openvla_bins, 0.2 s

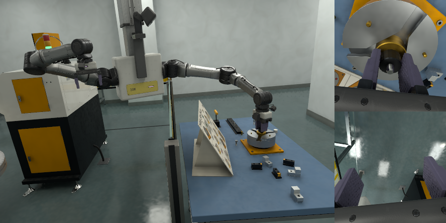R -376 -133 1079, 9 95 30, -93 18 -31, 94. L 531 93 1260, 8 95 30, 35 25 -90, 31. Base. Camera 628, -9 -95 -30

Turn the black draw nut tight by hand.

128 128 128 128 128 128 255 128 128 128 134 197 150 2 128 128 128
